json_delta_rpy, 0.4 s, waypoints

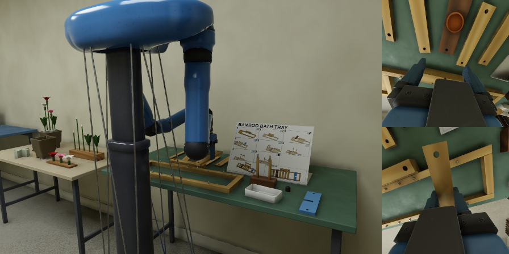R 305 -136 923, 11 -2 -99, -14 -99 1, 39. L 509 69 916, 0 0 -100, 9 -100 0, 94. Base. Camera -860 -769 1306, 83 53 -17, 53 -85 -2

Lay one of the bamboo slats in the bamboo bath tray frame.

{"right": {"position": {"x": -25.6, "y": 78.4, "z": -40.0}, "rotation": {"roll": 1.2, "pitch": 4.8, "yaw": 7.3}, "grip": 0.31}, "left": {"position": {"x": 0.2, "y": -0.2, "z": 0.6}, "rotation": {"roll": 0.0, "pitch": -0.2, "yaw": -0.3}}, "base": {"forward": 0.2, "left": 0.2, "turn_left": 0.0}}
